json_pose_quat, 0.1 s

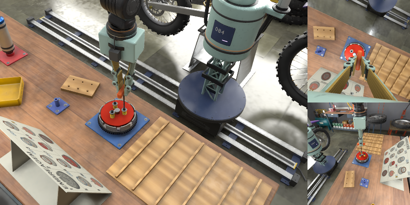R 917 -22 213, 0 0 -100, -28 96 0, 16. Base. Camera 1454 472 960, -55 -37 -75, -61 79 6
{"arm": {"position": [0.917, -0.022, 0.213], "rotation": [0.000, 0.141, -0.990, -0.001], "gripper": 0.016}, "base": [0.000, 0.000, 0.000]}

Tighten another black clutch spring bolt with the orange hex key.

{"arm": {"position": [0.917, -0.022, 0.210], "rotation": [0.000, -0.042, -0.999, -0.001], "gripper": 0.001}}
